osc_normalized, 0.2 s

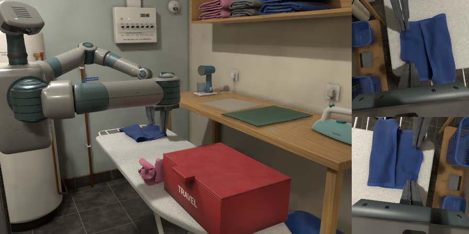R 654 88 915, 0 22 -97, 100 1 0, 4. L 655 234 915, 0 -27 -96, -100 -1 0, 4. Base. Camera 38 -1261 1369, 44 86 -25, 89 -46 -2

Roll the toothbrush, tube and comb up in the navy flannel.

[-0.026, -0.011, 0.068, 0.000, 0.000, 0.000, 0.97, -0.022, -0.005, 0.069, 0.000, 0.000, 0.000, 0.98, 0.000, 0.000, 0.000]
